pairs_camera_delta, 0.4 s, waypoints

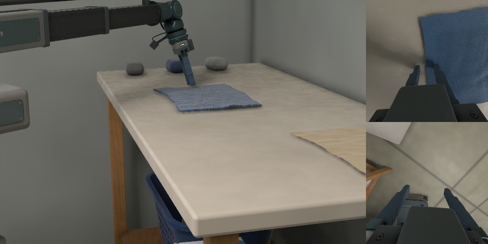R -199 241 569, 1 97 24, -70 18 -69, 80. L 25 -133 2009, 29 93 21, 22 15 -96, 32. Camera 1264, -2 -97 -24

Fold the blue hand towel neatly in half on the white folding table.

R: position x=+0 y=+6 z=+1 rotation rx=+0.0 ry=+0.0 rz=-0.1 | L: position x=+0 y=+6 z=+2
